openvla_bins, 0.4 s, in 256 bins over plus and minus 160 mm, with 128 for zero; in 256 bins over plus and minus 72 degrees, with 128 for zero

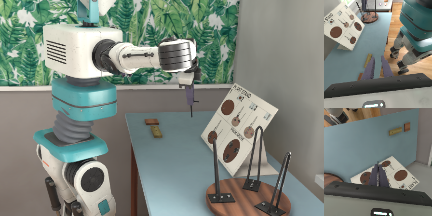R 115 -28 1484, 10 72 68, 28 -68 68, 4. L -177 -171 1849, 32 87 -39, -88 11 -47, 24. Base. Camera 666, 3 -96 -29

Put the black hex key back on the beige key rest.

88 93 179 139 103 119 1 140 132 113 128 128 128 42 128 128 128
